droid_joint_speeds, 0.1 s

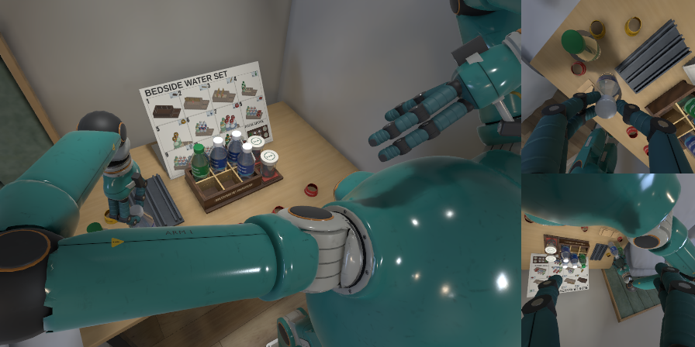R joints 139 28 -28 123 109 -97 21, 107 92 525, 32 54 -78, -59 76 28, 126, tips 0 -75 146, 12 74 147, -12 74 147. L joints 66 114 -65 114 -74 73 -17, 337 479 194, 0 -1 -100, 82 -58 1, 20, tips 0 18 145, 12 -18 146, -12 -20 146. Torso joints 472. Base. Camera -110 411 775, 58 -32 -75, -39 -92 9

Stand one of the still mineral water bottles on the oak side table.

[0.00, 0.00, 0.00, 0.00, 0.00, 0.00, 0.00, 0.00, 0.000, 0.000, 0.000, 0.000, 0.000, 0.000, 0.000, 0.000, 0.000, -0.16, 0.04, -0.16, -0.03, -0.05, -0.28, -0.15, 0.96, 0.000, 0.000, 0.000, 0.000, 0.000, 0.000, 0.000, 0.000, 0.000, 0.000, 0.000, 0.000, 0.00]
